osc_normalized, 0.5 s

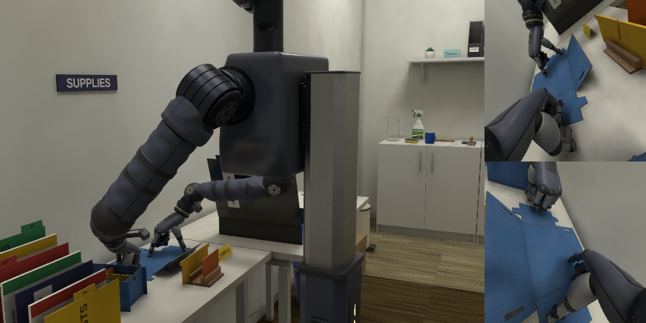R 550 -222 12, 1 0 -100, 64 77 1, 75, tips 16 -14 122, 15 107 123, 6 44 74, -10 40 67, -22 39 60. L 505 4 6, 0 0 -100, -30 96 0, 2, tips 17 -22 107, 20 -35 72, 6 -44 74, -10 -40 66, -21 -39 60. Base. Camera -498 1073 577, 49 -86 -15, -87 -50 -1

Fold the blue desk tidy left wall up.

[0.000, 0.000, 0.000, 0.000, 0.000, 0.000, -0.24, -0.011, 0.024, 0.002, 0.005, -0.043, 0.010, 0.000, 0.000, 0.000, 0.000, 0.000, 0.000, 0.000, 0.000, 0.000, 0.006, -0.005, 0.001, 0.000, 0.000, 0.000, 0.94, 0.000, 0.000, 0.000, 0.000, 0.000, 0.000, 0.000, 0.000, 0.000, 0.000, 0.000, 0.000, 0.000, 0.000, 0.000, 0.000, 0.000, 0.000]
